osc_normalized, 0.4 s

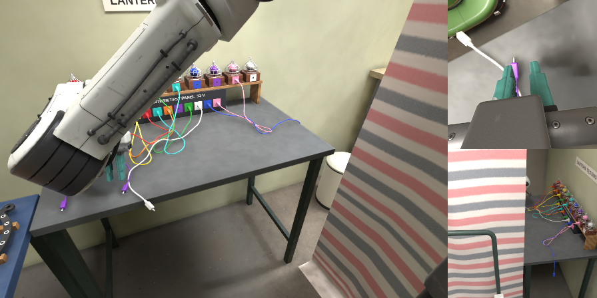R 545 269 874, -36 10 -93, 27 96 0, 22. Base. Camera -33 187 1309, 76 -33 -56, -39 -92 1

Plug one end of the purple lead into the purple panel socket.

[-0.126, -0.035, -0.128, -0.011, -0.030, -0.122, 0.60, 0.000, 0.000, 0.000]
